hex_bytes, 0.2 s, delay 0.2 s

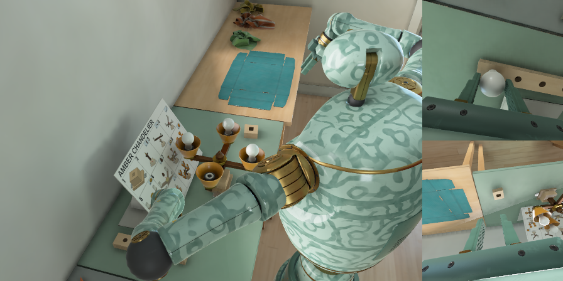R 345 721 1248, -47 88 7, -14 0 -99, 31. L -138 983 637, 1 100 0, -96 0 28, 47. Base. Camera 1047, -2 66 76, 100 3 0

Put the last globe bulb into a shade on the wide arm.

800800800800800800B807F9809801800800800B40800800800
